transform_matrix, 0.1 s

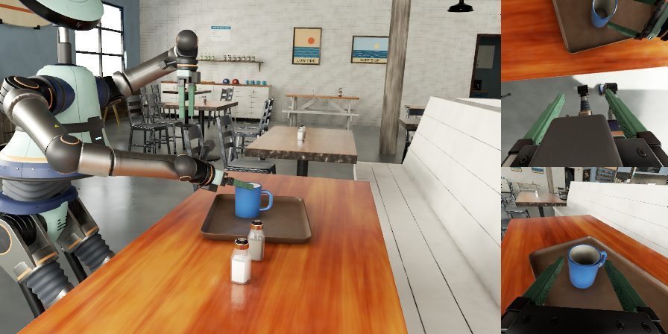R 602 -23 111, 46 82 -34, 87 -49 0, 80. L 397 105 300, 0 0 -100, 0 -100 0, 80. Camera 882 -1326 439, -18 96 -20, 98 19 3
right matrix: 0.171 0.869 0.464 0.602 0.299 -0.494 0.816 -0.023 0.939 -0.001 -0.345 0.111; gripper: 0.080
left matrix: 1.000 0.001 0.000 0.397 0.001 -1.000 -0.001 0.105 0.000 0.001 -1.000 0.300; gripper: 0.080

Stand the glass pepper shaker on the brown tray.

right matrix: 0.172 0.871 0.460 0.599 0.300 -0.491 0.818 -0.028 0.938 -0.003 -0.345 0.144
